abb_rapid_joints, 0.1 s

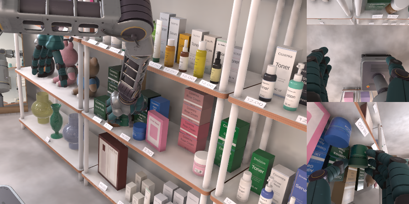R joints 30 75 27 93 -48 -5 -135, 820 0 117, 46 59 -67, -85 52 -12, 68, tips 0 -47 231, 37 41 234, 0 49 235, -37 38 234. L joints -3 40 -22 112 -13 25 87, 602 327 253, 0 0 -100, 0 -100 0, 202, tips 0 120 232, 37 -117 235, 0 -117 235, -37 -117 235. Torso joints 29. Camera -142 -1132 798, 66 65 -38, 72 -69 8
T_ROB_R: MoveAbsJ [30.4,75.0,27.1,92.5,-48.5,-4.8,-135.2], vmax, fine, tool0;
T_ROB_R: g_MoveTo 67.7;
T_ROB_R: Set_thumb [0.0,-47.2,231.3];
T_ROB_R: Set_index [36.8,40.5,234.0];
T_ROB_R: Set_middle [0.0,48.8,235.3];
T_ROB_R: Set_ring [-36.8,38.3,233.7];
T_ROB_L: MoveAbsJ [-2.9,39.9,-21.8,112.3,-12.5,25.5,87.5], vmax, fine, tool0;
T_ROB_L: g_MoveTo 201.7;
T_ROB_L: Set_thumb [0.0,119.5,231.8];
T_ROB_L: Set_index [36.8,-116.8,234.5];
T_ROB_L: Set_middle [0.0,-116.8,234.5];
T_ROB_L: Set_ring [-36.8,-116.8,234.5];
Set_torso [28.6];

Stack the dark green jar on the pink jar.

T_ROB_R: MoveAbsJ [21.4,69.4,14.5,102.9,-32.5,-21.6,-136.1], vmax, fine, tool0;
T_ROB_R: g_MoveTo 52.7;
T_ROB_R: Set_thumb [0.0,-34.4,228.3];
T_ROB_R: Set_index [36.9,35.7,232.5];
T_ROB_R: Set_middle [0.0,35.7,232.9];
T_ROB_R: Set_ring [-36.9,34.3,232.9];
T_ROB_L: MoveAbsJ [-3.1,40.0,-21.9,112.3,-12.4,25.3,87.4], vmax, fine, tool0;
T_ROB_L: Set_index [36.8,-116.9,234.5];
T_ROB_L: Set_middle [0.0,-116.9,234.5];
T_ROB_L: Set_ring [-36.8,-116.9,234.5];
Set_torso [29.4];
